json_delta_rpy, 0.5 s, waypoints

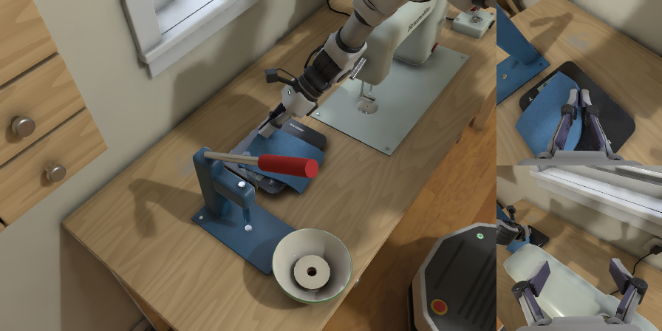R 636 -115 308, 67 47 -57, 59 -80 3, 96. L 697 294 72, 43 57 -71, 72 -68 -11, 4. Camera 233 822 818, 45 -44 -78, -76 -64 -8

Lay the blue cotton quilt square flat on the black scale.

{"right": {"position": {"x": 0.2, "y": 0.8, "z": 0.0}}, "left": {"position": {"x": 27.1, "y": -46.0, "z": -26.3}, "rotation": {"roll": -4.7, "pitch": -3.8, "yaw": -19.6}, "grip": 0.03}}
